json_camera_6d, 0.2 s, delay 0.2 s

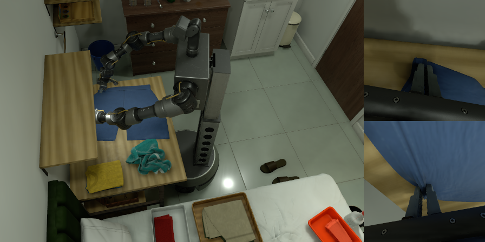R -596 -225 2135, -39 54 74, 8 83 -56, 10. L -687 87 1915, -59 50 64, -9 -82 56, 4. Base. Camera 2429, 5 -56 -82
{"right": {"position": [-0.596, -0.225, 2.135], "rotation": [0.916, 0.157, 0.369, 0.083, 0.826, -0.558], "gripper": 0.010}, "left": {"position": [-0.687, 0.087, 1.915], "rotation": [-0.801, -0.274, -0.532, -0.089, -0.824, 0.560], "gripper": 0.004}, "base": [0.000, 0.000, 0.000]}

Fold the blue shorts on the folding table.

{"right": {"position": [-0.581, -0.233, 2.121], "rotation": [0.903, 0.074, 0.423, 0.210, 0.782, -0.586], "gripper": 0.005}, "left": {"position": [-0.657, 0.069, 1.895], "rotation": [-0.807, -0.354, -0.472, 0.046, -0.835, 0.548], "gripper": 0.005}, "base": [0.000, 0.000, 0.000]}
